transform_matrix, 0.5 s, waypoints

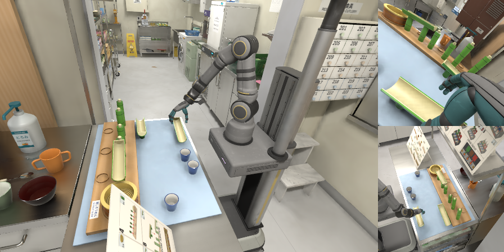R 322 -179 96, 3 18 -98, 100 -2 2, 66, tips 13 0 104, 18 78 105, 3 78 106. Base. Camera 534 706 651, -25 -81 -54, -97 25 6
matrix: 0.014 1.000 0.025 0.322 0.984 -0.018 0.178 -0.179 0.179 0.022 -0.984 0.096; gripper: 0.066; thumb: 0.013 0.000 0.104; index: 0.018 0.078 0.105; middle: 0.003 0.078 0.106
base: 0.000 0.000 0.000

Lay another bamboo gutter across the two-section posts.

matrix: 0.024 1.000 0.017 0.322 0.985 -0.027 0.171 -0.180 0.172 0.013 -0.985 0.066; gripper: 0.056; thumb: 0.013 0.006 0.104; index: 0.018 0.073 0.105; middle: 0.003 0.073 0.106
